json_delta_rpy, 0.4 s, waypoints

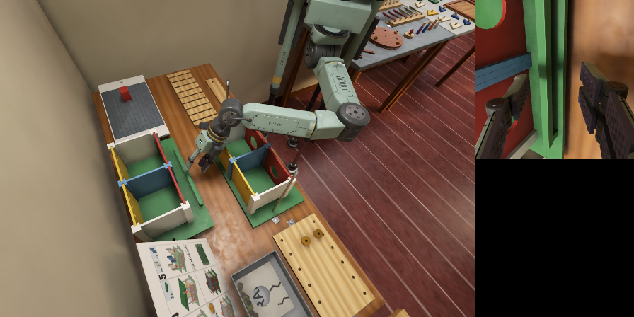R 744 -354 76, 35 -38 -85, -56 64 -52, 50. Base. Camera 1119 -164 771, -54 -7 -84, -23 97 7

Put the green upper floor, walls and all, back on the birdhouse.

{"arm": {"position": {"x": 22.6, "y": -24.8, "z": -55.2}}, "base": {"forward": 0.2, "left": 0.1, "turn_left": 0.0}}
